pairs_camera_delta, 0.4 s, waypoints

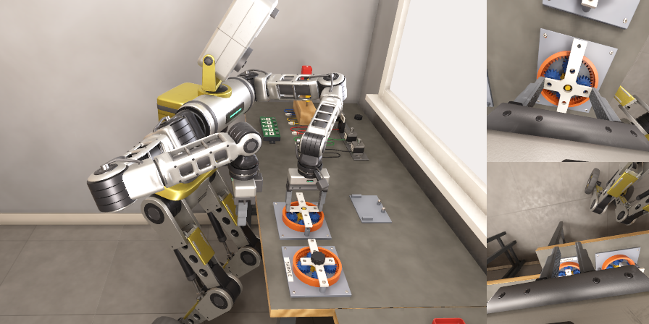R -6 130 981, -4 86 51, -11 -51 85, 30. L 180 133 1200, -4 86 50, -100 0 -6, 85. Base. Camera 773, 4 -86 -51

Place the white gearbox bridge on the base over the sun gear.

R: position x=+1 y=+0 z=+1 | L: position x=+0 y=+8 z=+5 rotation rx=+0.3 ry=+0.4 rz=-0.1 grip=-10 | base forward=+0 left=+0 turn_left=+0.0
